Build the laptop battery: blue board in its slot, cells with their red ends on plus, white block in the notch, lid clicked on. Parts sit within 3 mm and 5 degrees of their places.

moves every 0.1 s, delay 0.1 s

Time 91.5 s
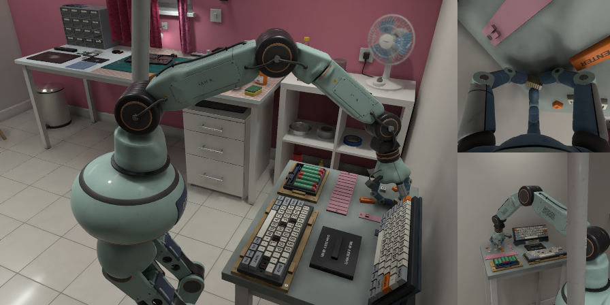C530 R619664465532593485495517598023t500480632i517510633m483510632e525558477

R500498500i513508500
R500495500t500491500i513507500
R500494500i507504499
R500493500505502501500i500499500m499501500
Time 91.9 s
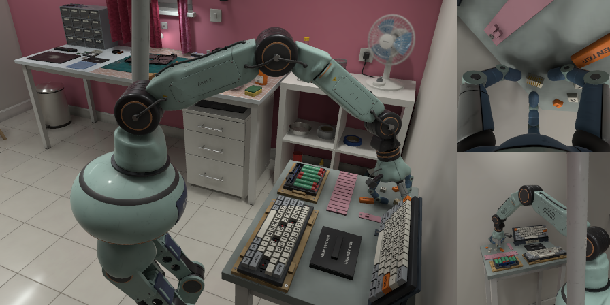C530 R619663465532593485495517598048t500469633i530518633m474515633e525557477

R499492500511505501500i497498500
R500491500517507501500i496498500
R502491501521508501500
R505492501518506500500
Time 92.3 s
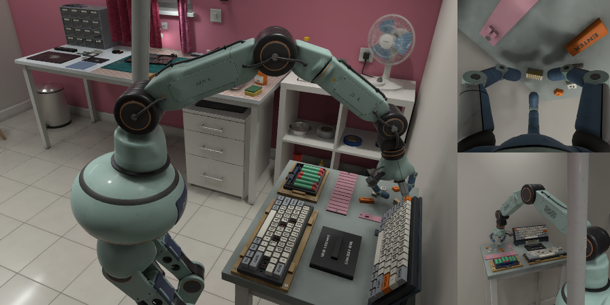C530 R619659465530595504505494600046t500469633i527516633m474515633e524557472

R507494501512504499500
R505497501506502499500
hold
hold
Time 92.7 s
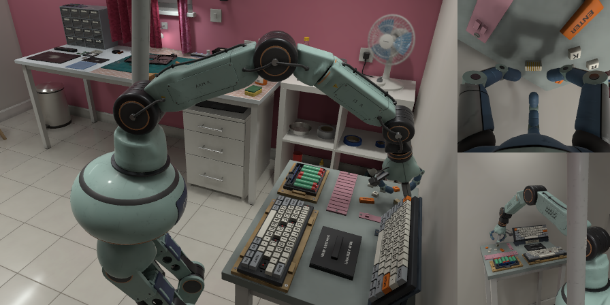C530 R621657466532594513509483598045t500469633i527516633m474515633e524558469

R500500500
R501501500
R502508501
R504514502500501501500
R505514502
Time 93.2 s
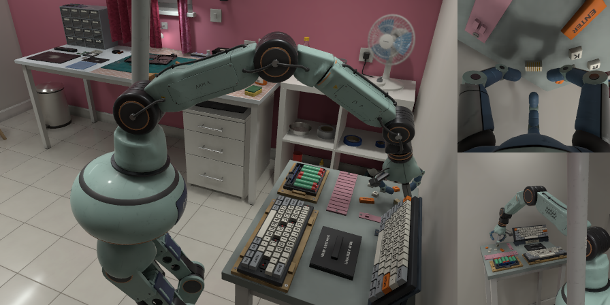C530 R621659466531594513509483598045t500469633i527516633m474515633e525561469

R503511501
R501505500
hold
hold
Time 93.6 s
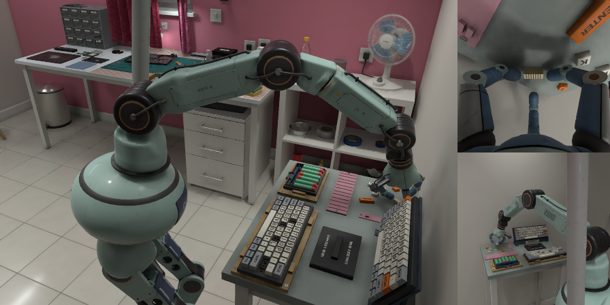C530 R622663467531594513510483598045t500469633i527516633m474515633e527564469

Rt500504500i495497500m505497500
Rt500510500i491494500m509495500
Ri494496500m504498500
Rt500505500i496497500m505498500
Rt500499499i498498498m501499499
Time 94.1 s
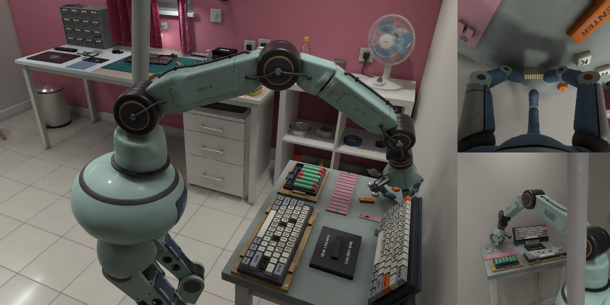C530 R623663467531594513510483598032t500476634i521513634m480512633e526564469

Rt500501497i495495496m504498497
R500499500
R499490501t500504498i495496498m504498499
R496481502500502499500i496496498
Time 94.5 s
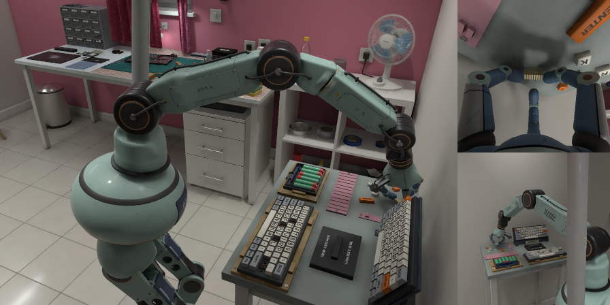C530 R622662467531594513510483598030t500474632i520513632m483510630e526562469

R485474507500506499500m501499500
R474470512499509500500i497495498
R464473516498511500500
R458480519497513500500
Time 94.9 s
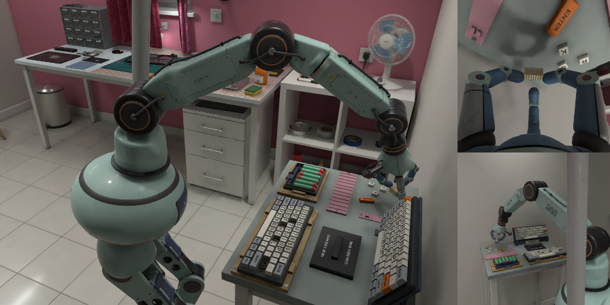C530 R615651470533594509519484597028t500475633i519513633m485509630e517544473

R455486520497515500500
R454490521497516500500
R453493522497517501500
R454496522497517501500i497494498
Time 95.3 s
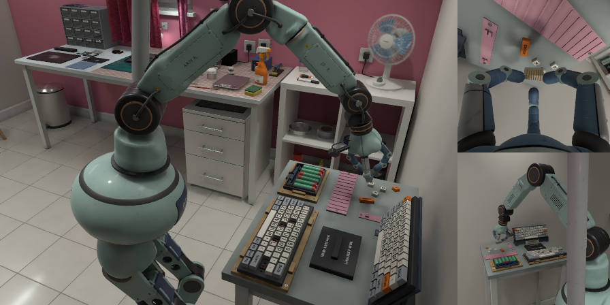C530 R595645479535594497541487590028t500475633i519513633m485509630e504528481

R453498522497517501500
R453501521497518501500
R454504521497517501500
R455506521498516501500
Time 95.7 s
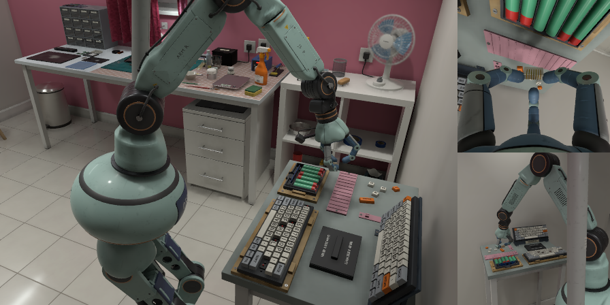C530 R574645488532593485562491578028t500475633i520513633m485509630e495521488

R455510521498515501500
R457515519498513501500
R466519515499510501500
R476520511499507501500
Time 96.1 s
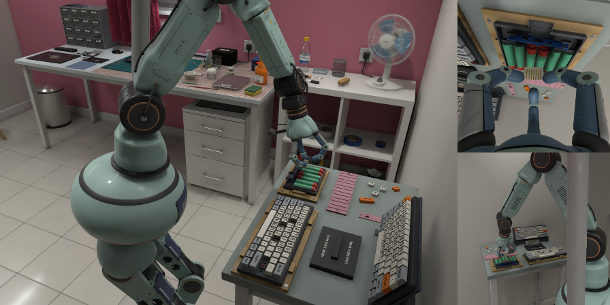C530 R555650496528593476577494564028t500475633i520513633m485509630e492519494

R487516505500504501500i497493497
R496510502500502500500
R499505500
hold
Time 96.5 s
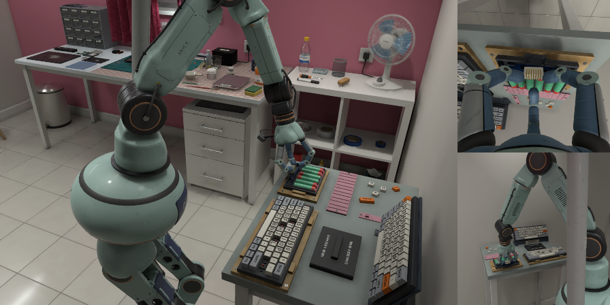C530 R550656498526593473580495560029t500475633i520512633m485509630e494521497

hold
R499503501499498500500
R498505502498497499500
R498505502498498499500
